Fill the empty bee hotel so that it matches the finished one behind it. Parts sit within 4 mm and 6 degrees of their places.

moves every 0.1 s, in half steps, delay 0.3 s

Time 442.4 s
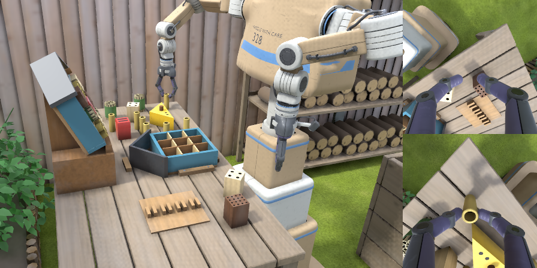C525 R466655686500600500591500459021t500481646i500519646e500547707 L559626480499600500482500402022t500520646i500481647e599532455

R519408447
R527424423
R533446406
R535470396
R537484390
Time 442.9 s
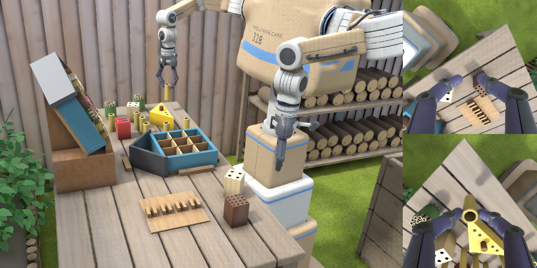C525 R468637677499600500591501458020t500482645i500518646e504546710 L559626480499600500482500402022t500520646i500481647e599532455

R539494389
R541498389
R539498389
R540498387
R539498391
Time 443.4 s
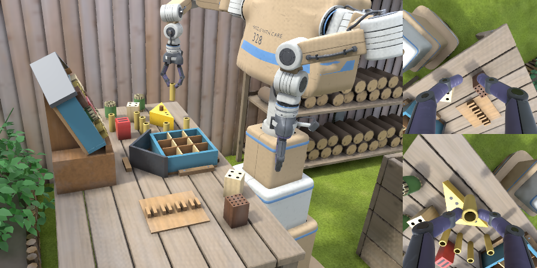C525 R477632650499600501591501458020t500482645i500518646e487542695 L559626480499600500482500402022t500520646i500481647e599532455

R539498391e449480368
R539496391e461478363
R536496392e476488369 L502498501
R539498391
R536498392
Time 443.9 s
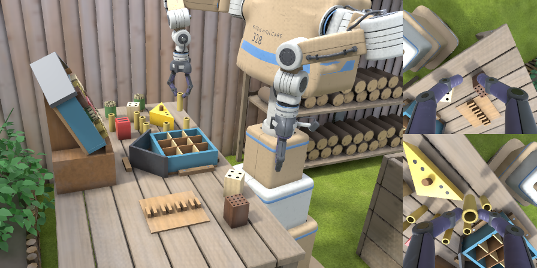C525 R486632622499600501591501459020t500482645i500518646e472538663 L559626480499600500482500402022t500520646i500481647e599532455

R537496394
R537496390
R537498394e530496390
R537498394e541486391
R534498398e545486402
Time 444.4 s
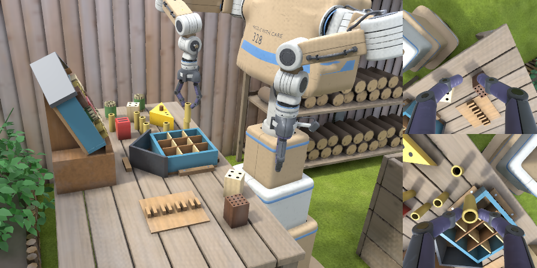C525 R495632593500600501591500458020t500482645i500518646e473539631 L559626480499600500482500402022t500520646i500481647e599532455

R533502401
R527508416
R522512438
R511506468
hold
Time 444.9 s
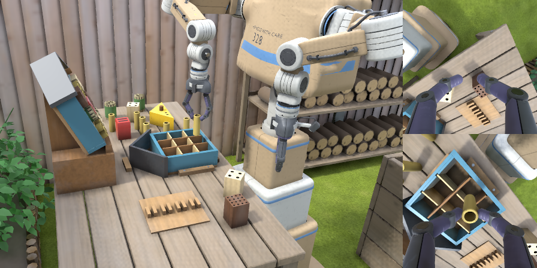C525 R504632565500600501591500459020t500482645i500518646e484538606 L559626480499600500482500402022t500520646i500481647e599532455

hold
hold
hold
hold
R501498504
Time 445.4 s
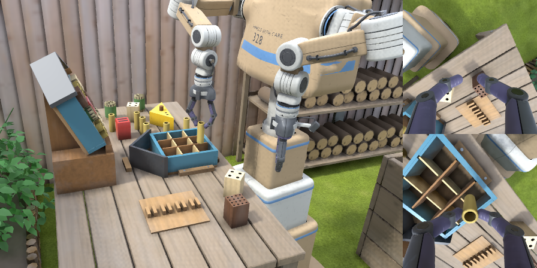C525 R506634559500600500591500459020t500482645i500518646e487539602 L559626480499600500482500402022t500520646i500481647e599532455

R500498506
hold
R501498504
hold
hold
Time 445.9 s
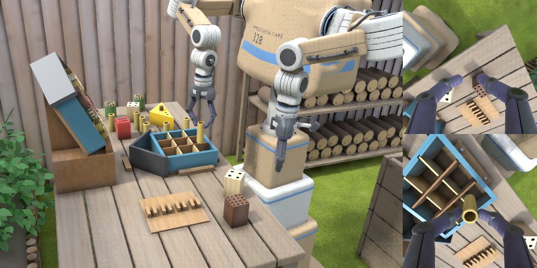C525 R506634559500600500591500458020t500482645i500518646e486539603 L559626480499600500482500402022t500520646i500481647e599532455

R501508504
R499520504
R499522504
R499520504
R501530504497500501500
R501542503
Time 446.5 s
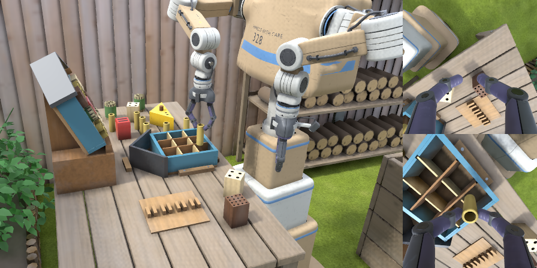C525 R505637559500600500591500458020t500482645i500518646e486542602 L559626480499600500482500402022t500520646i500481647e599532455

R501548503
R501546503
R501538504
R501530504
hold
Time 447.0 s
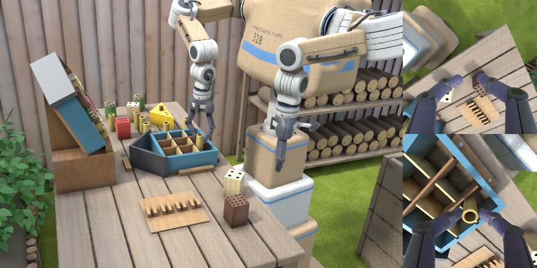C525 R505648559500600499591500459020t500482645i500518646e488549601 L559626480499600500482500402022t500520646i500481647e599532455

R501504503
hold
hold
Rt500507498i500489496
R501498503t500502499i500496499
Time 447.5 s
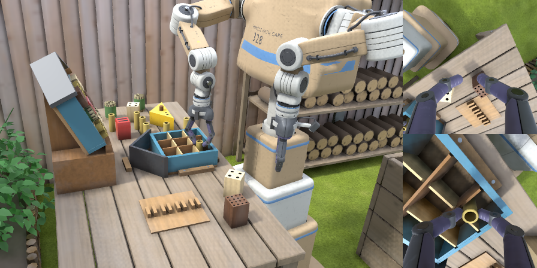C525 R505653559499600499591500458021t500482645i500519646e488552601 L559626480499600500482500402022t500520646i500481647e599532455

Rt500499500i500501500
Rt500497500i500503500
Rt500495500i500505500
Rt500483500i500515500
Rt500481500i500513500
R501496504t500483500i500509500
Rt500493500
Rt500502501
R501498503t500505501
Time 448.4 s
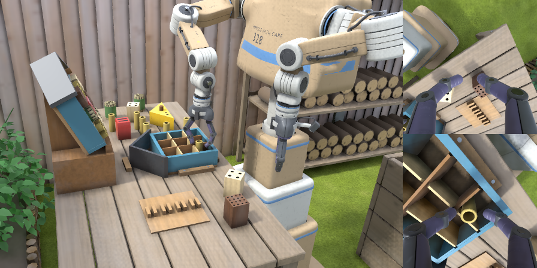C525 R505653559499600499591500458053t500464645i500533646e488552601 L559626480499600500482500402022t500520646i500481647e599532455

hold
hold
hold
R501494504
R493474514
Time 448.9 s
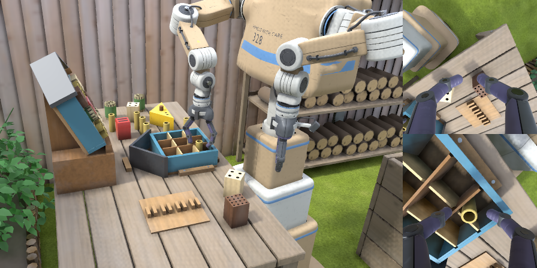C525 R505653559499600499591500458054t500464646i500534646e488552601 L559626480499600500482500402022t500520646i500481647e599532455

R479454529e477460524
R460456554501500498500
R443468577
R434484591
R432492590
R434498591
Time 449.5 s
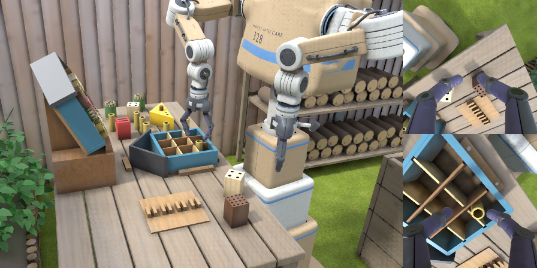C525 R499645567500600499591500458054t500464646i500534646e480545612 L559626480499600500482500402022t500520646i500481647e599532455

R435500587
R436504585e480490580
R439510582
R451520567
R463526551e496528541
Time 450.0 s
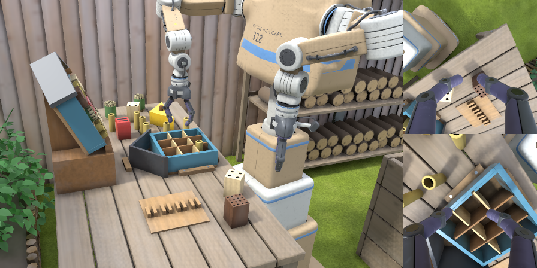C525 R482644590500600499591499459054t500464646i500534646e471542635 L559626480499600500482500402022t500520646i500481647e599532455

R482518528502500501500e499526521
hold
R502498501
hold
hold
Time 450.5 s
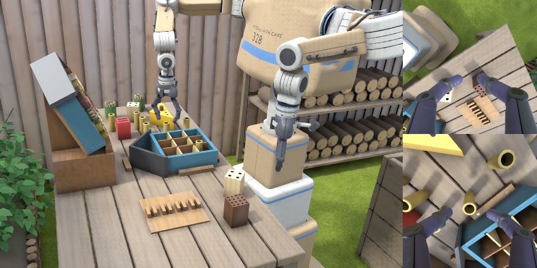C525 R472649603501600500591499459054t500464646i500534646e470546646 L559626480499600500482500402022t500520646i500481647e600532455

hold
R502498501
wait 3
R502518501500502500500t500512500i500488500
R502536501
R504530501t500512500i500488500
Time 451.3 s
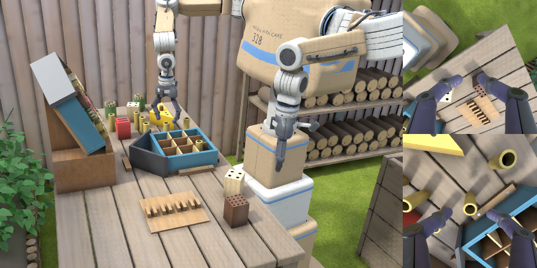C525 R472649603500600500591500459054t500464646i500534646e470546645 L559626480499600500482500402022t500520646i500481647e600532455

Rt500512500i500488500
Rt500503499i500497499
Rt500506498i500492498
Rt500509496i500487495
R500492500t500511496i500485494
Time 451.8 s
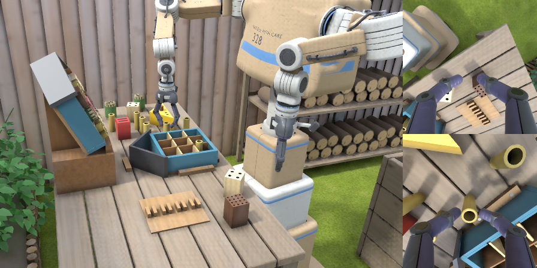C525 R472655603501600500591500458023t500481647i500520647e471550644 L559626480499600500482500402022t500520646i500481647e600532455

R501466498i500485495
R503436492
R505414479
R510408461
R513422439
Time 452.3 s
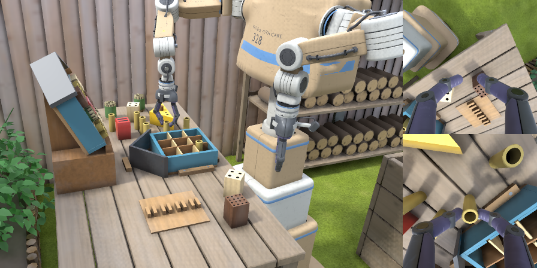C525 R472651602500600500591500458020t500482645i500518646e470546645 L559626480499600500482500402022t500520646i500481647e600532455

R516438419
R519462405e521476405
R521480399
R521490399
R521496399
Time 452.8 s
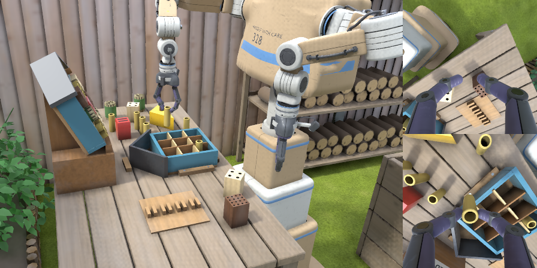C525 R475632587500600500591500458020t500482645i500518646e473535631 L559626480499600500482500402022t500520646i500481647e599532455

R518498413
R514498435
R508498465
hold
R499498504497500501500
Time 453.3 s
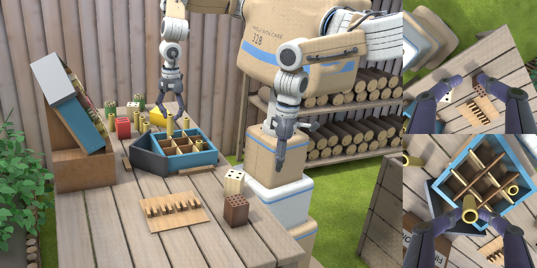C525 R479630561501600501591500458020t500482645i500518646e482537609 L559626480499600500482500402022t500520646i500481647e599532455

hold
hold
R503496503
hold
R501510504
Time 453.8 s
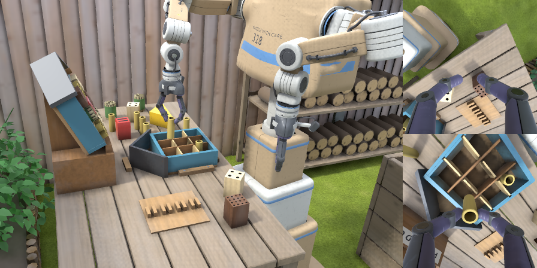C525 R480630558500600500591500458020t500482645i500518646e483537608 L559626480499600500482500402022t500520646i500481647e599532455

R500536506499500496500
R501546504498498495500
R501534504
R501530504
R501536503500500500500
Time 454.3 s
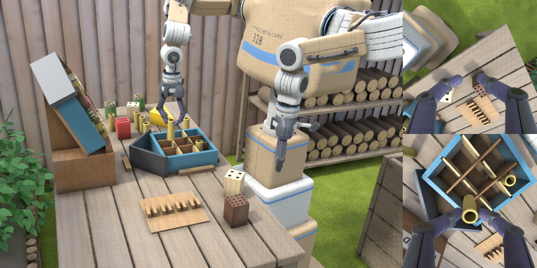C525 R480635559502600500591498458020t500482645i500518646e483542607 L559626480499600500482500402022t500520646i500481647e599532455

R501544503
R501548503
R503546503
R502534505
R501522504
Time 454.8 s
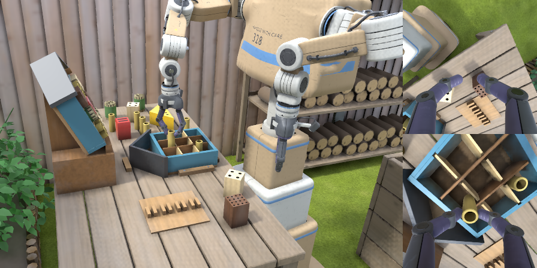C525 R480646559503600500591497459020t500482645i500518646e484549606 L559626480499600500482500402022t500520646i500481647e600532455

R501508503
hold
hold
hold
Rt500505499i500493498
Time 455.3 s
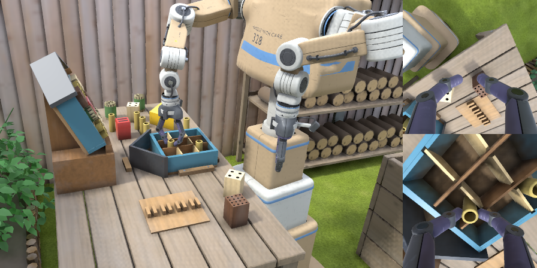C525 R480653559503600499591497459020t500481645i500518646e485553605 L559626480499600500482500402022t500520646i500481647e599532455

R501496504t500501500i500499500
Rt500498500i500502500
R501494504t500496500i500504500
R498474512t500489500i500511500
R489454524t500485500i500515500
R473454548t500489500i500512500e469462540
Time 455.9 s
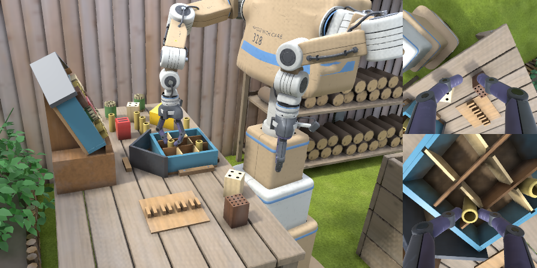C525 R479653559503600499591497459024t500479646i500520646e485553605 L559626480499600500482500402022t500520646i500481647e599532455

R459468573e462466559
R450482586
R448492594
R448496592502502501500
R449498590
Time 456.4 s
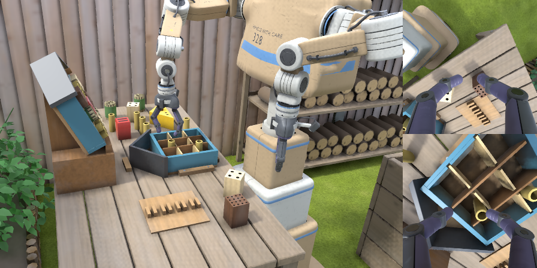C525 R473644569502600499591497459053t500465646i500534646e477545618 L559626480499600500482500402022t500520646i500481647e599532455

R449498590501500503500
R446498591
R449498590
R448498592e493490557
R450498586e497498552
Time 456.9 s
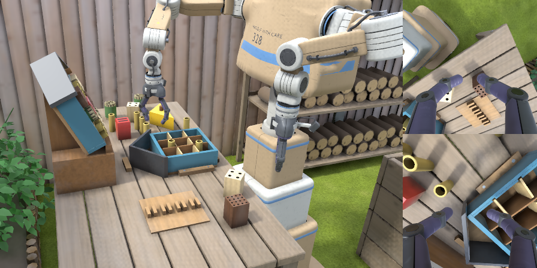C525 R459644593501600500591499458054t500465646i500535646e471543638 L559626480499600500482500402022t500520646i500481647e600532455

R449500584e499508551
R452506587
R455508580501500503500
R463516561e503526522
R476526544
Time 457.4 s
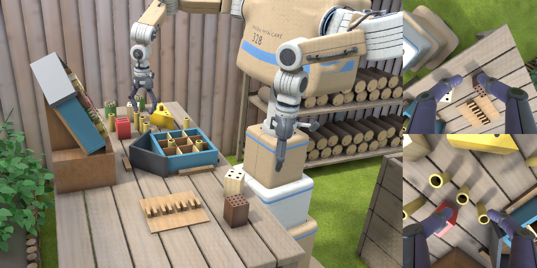C525 R445645615501600499591498458054t500465646i500535646e471543654 L559626480499600500482500402022t500520646i500481647e600533455

R489520526
hold
hold
hold
hold
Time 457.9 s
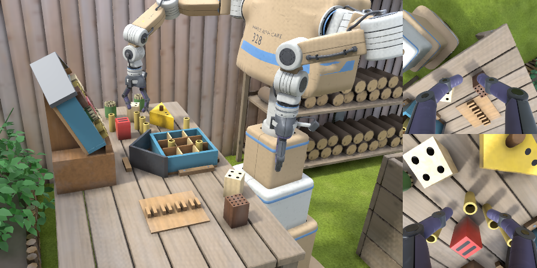C525 R438650628501600500591499458054t500465646i500535646e471547658 L559626480499600500482500402022t500520646i500481647e600532455

hold
hold
R504496499
hold
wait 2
R502518501t500512500i500489500
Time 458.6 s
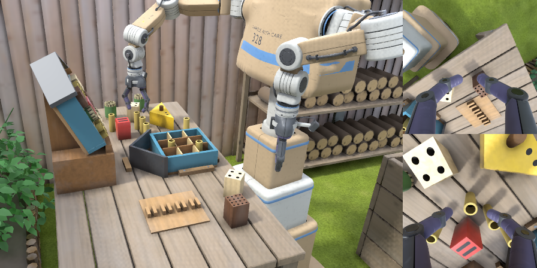C525 R438649627500600500591500458054t500465646i500535646e471547658 L559626480499600500482500402022t500520646i500481647e600532455

R504536499499500502500
R504528499t500512500i500489500
R502510501t500512500i500489500
Rt500505500i500489500
Rt500505500i500496500
Rt500504499i500497499
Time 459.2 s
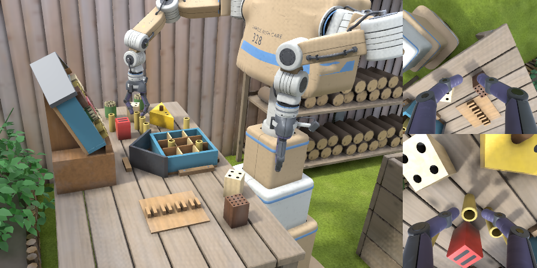C525 R439655627500600500591500458029t500478646i500524646e471551656 L559626480499600500482500402022t500520646i500481647e600532455

R504492501t500509497i500492497
R504468501t500511495i500485494
R503438499t500511495i500484493
R508412490t500511496i500483494
R514402477
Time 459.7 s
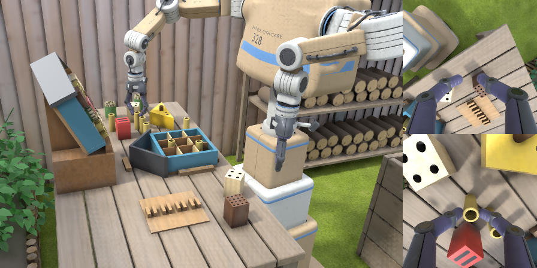C525 R439654627500600500591500458021t500483646i500520647e471549658 L559626480499600500482500402022t500520646i500481647e600532455

R526412450
R539434427
R547462409e495478437
R549484403
R553494398
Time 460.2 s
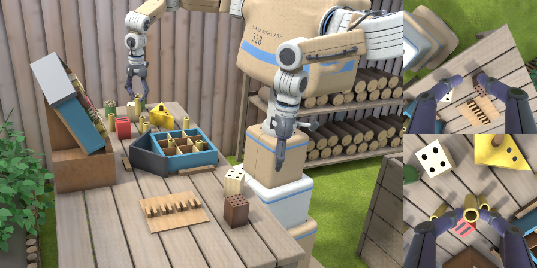C525 R442633620499600499591501458020t500483646i500520646e471538658 L559626480499600500482500402022t500520646i500481647e600532455

R552498402
R553498398
R552498400
R552498402
R550496401
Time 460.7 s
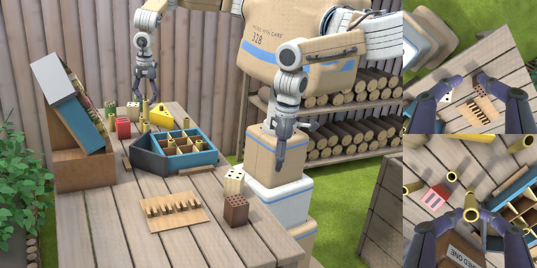C525 R454630594499600500591501458020t500483646i500520646e471537637 L559626480499600500482500402022t500520646i500481647e599532455

R550498401
R548498407e547502404
R544498418e549504415
R533496435
R520498467
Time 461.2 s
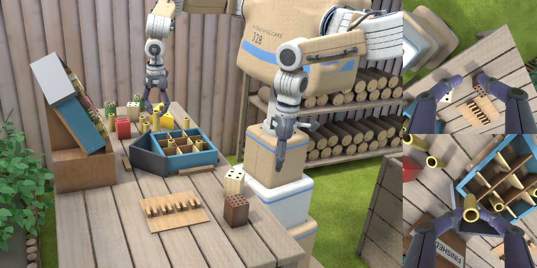C525 R467630567500600500591500458020t500483646i500520646e479539613 L559626480499600500482500402022t500520646i500481647e599532455

R507496492
hold
hold
hold
hold
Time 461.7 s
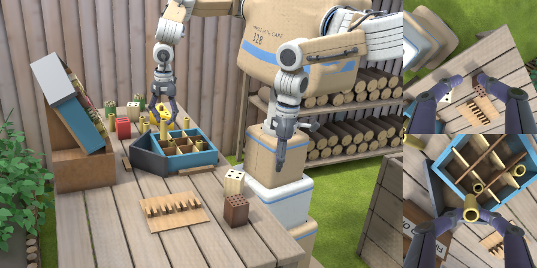C525 R473630556500600500591500458020t500483646i500520646e485540605 L559626480499600500482500402022t500520646i500481647e599532455

R501498504
R500498506
hold
hold
hold
